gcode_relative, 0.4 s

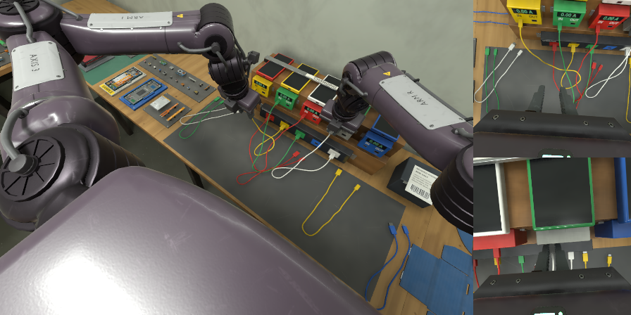R 649 66 940, 31 0 -95, 0 -100 0, 11. L 472 305 1012, 36 -2 -93, -3 -100 1, 28. Base. Camera 104 46 1473, 40 33 -85, 63 -78 0

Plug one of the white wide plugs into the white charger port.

T1 G91 G1 X-9.6 Y-2.1 Z8.0 A0.0 B0.0 C0.0 S21.8
T2 G91 G1 X2.9 Y-8.5 Z1.3
M100 (base) 0.7 0.1 0.0
